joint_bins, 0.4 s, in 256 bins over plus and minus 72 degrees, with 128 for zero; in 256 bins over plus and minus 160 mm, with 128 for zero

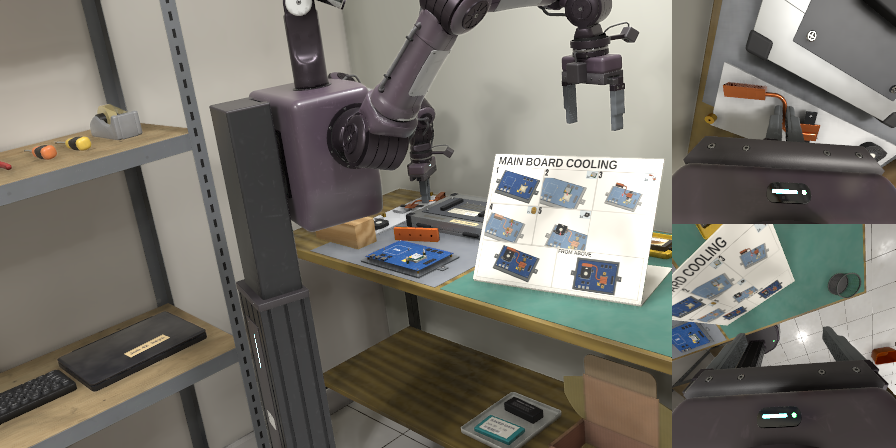R joints -18 146 24 91 -81 52 117, 472 -348 390, 0 0 -100, 0 -100 0, 110. L joints 93 46 -128 48 -63 24 -133, 560 502 34, 0 2 -100, -78 -63 -1, 5. Torso joints 725. Base. Camera -500 -1446 717, 34 89 -31, 90 -40 -15

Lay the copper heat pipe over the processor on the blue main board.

128 128 128 128 128 128 128 255 139 132 137 144 114 118 153 13 128 128 128 128
